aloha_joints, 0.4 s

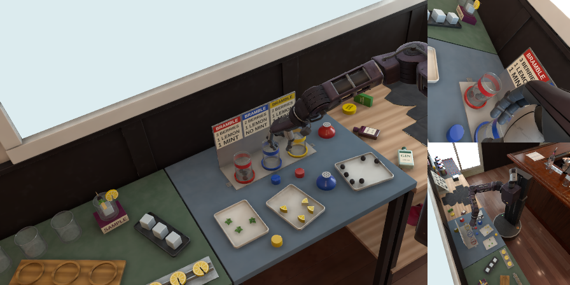R joints 94 33 -104 97 -118 52 -127, 569 -44 141, 0 0 -100, 92 40 0, 26, tips 12 20 105, 20 59 105, 5 58 105, -9 34 56, -18 33 50. Torso joints 551. Base. Camera -58 633 966, 63 -44 -64, -66 -74 -14
[1.643, 0.581, -1.816, 1.696, -2.053, 0.899, -2.222, 0.32, 0.012, 0.020, 0.105, 0.020, 0.059, 0.105, 0.005, 0.058, 0.105, -0.009, 0.034, 0.056, -0.018, 0.033, 0.050, 0.551, 0.000, 0.000, 0.000]

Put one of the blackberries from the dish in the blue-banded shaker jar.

[1.642, 0.910, -1.866, 2.056, -2.083, 0.821, -2.380, 0.33, 0.012, 0.020, 0.105, 0.020, 0.059, 0.105, 0.005, 0.059, 0.105, -0.009, 0.034, 0.055, -0.018, 0.033, 0.050, 0.551, 0.000, 0.000, 0.000]
